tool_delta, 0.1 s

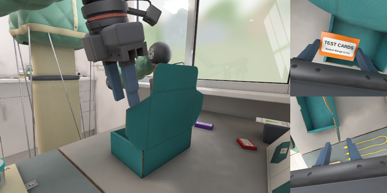R -37 47 269, 18 96 23, 68 5 -73, 39. L 89 134 504, 17 97 -17, -73 1 -69, 89. Base. Camera 1004, 0 17 99, 100 -2 0

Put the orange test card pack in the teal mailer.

R500500500500500500500 L501549510500500500496 B500500500
